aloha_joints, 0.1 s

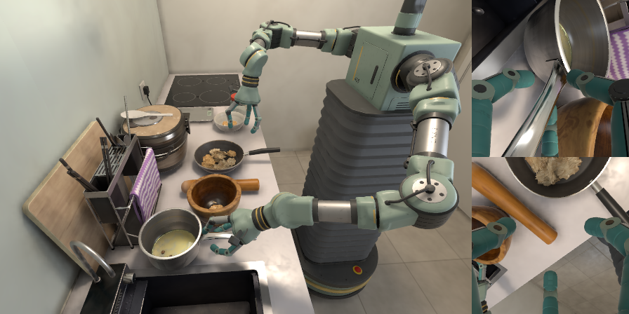R joints 95 14 -96 89 -116 87 41, 541 29 223, 15 17 -97, -97 -15 -17, 81, tips 0 -49 147, 42 24 146, -42 24 146. L joints 49 59 -67 81 -143 25 27, 661 415 88, 81 -13 -58, 57 -9 82, 41, tips 0 29 147, 24 -14 146, -25 -15 146. Torso joints 482. Camera 622 831 689, -5 -79 -61, -100 7 0
[0.850, 1.022, -1.175, 1.421, -2.498, 0.441, 0.472, 0.29, 0.000, 0.029, 0.147, 0.024, -0.014, 0.146, -0.025, -0.015, 0.146, 1.662, 0.237, -1.678, 1.558, -2.032, 1.524, 0.718, 0.57, 0.000, -0.049, 0.147, 0.042, 0.024, 0.146, -0.042, 0.024, 0.146, 0.482]

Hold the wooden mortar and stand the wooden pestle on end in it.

[0.848, 1.022, -1.173, 1.421, -2.499, 0.438, 0.473, 0.33, 0.000, 0.031, 0.147, 0.027, -0.015, 0.147, -0.027, -0.015, 0.147, 1.637, 0.215, -1.692, 1.524, -2.016, 1.466, 0.535, 0.58, 0.000, -0.049, 0.147, 0.042, 0.025, 0.147, -0.042, 0.025, 0.147, 0.482]
